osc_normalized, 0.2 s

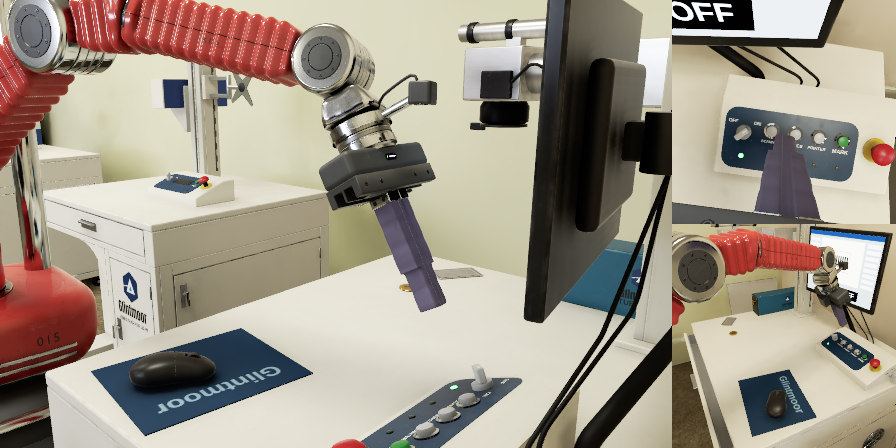R 818 296 175, 49 4 -87, 8 -100 0, 0. Camera 1183 -173 393, -72 66 -23, 68 74 0

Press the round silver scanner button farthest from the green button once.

[0.132, 0.000, -0.105, 0.003, -0.052, 0.010, 1.00]
